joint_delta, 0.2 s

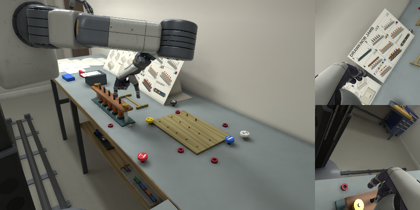R joints 82 57 -100 116 116 -64 -77, 368 -159 144, 0 0 -100, -58 82 1, 57, tips 15 -4 124, 15 92 126, 7 43 75, -10 41 66, -22 39 60. L joints 95 74 -64 96 105 -85 -14, 511 378 432, 0 0 -100, -77 64 0, 96, tips 15 12 123, 21 -106 124, 4 -106 125, -13 -107 122, -28 -104 102. Torso joints 807. Base. Camera -201 -862 509, 67 61 -42, 68 -74 -1

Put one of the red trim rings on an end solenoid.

R484559506479505469430488t500510496i500491489m500500500r500500500l500500500 L500500500500500500501500
